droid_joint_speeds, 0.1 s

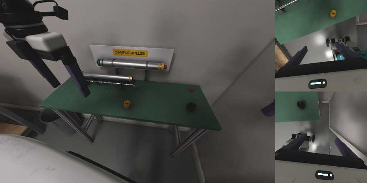R joints 111 64 -84 100 -75 113 -140, 417 -349 253, 0 0 -100, 0 -100 0, 128. L joints 6 119 21 124 -51 94 -141, 292 330 264, 0 0 -100, 0 -100 0, 128. Torso joints 357. Base. Camera 148 28 479, 67 24 -70, 34 -94 0

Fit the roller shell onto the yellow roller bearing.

[0.00, 0.01, 0.00, 0.01, 0.00, 0.00, -0.01, 0.00, -0.02, 0.02, 0.01, 0.00, 0.01, -0.01, 0.00, 0.00, 0.000, 0.064, 0.002, 0.28]
